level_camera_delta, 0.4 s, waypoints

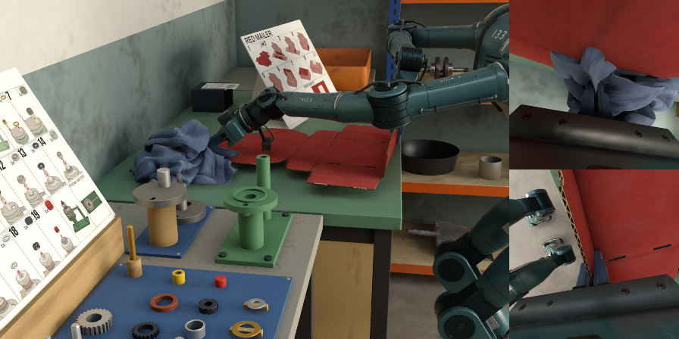R 354 499 1563, -13 99 -2, -95 -11 31, 3. L -139 476 1462, -83 55 12, -13 2 -99, 3. Base. Camera 523, -1 34 94, 100 3 0

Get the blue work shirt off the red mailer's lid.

R504504499502500493497 L503504495498502498497 B500500500
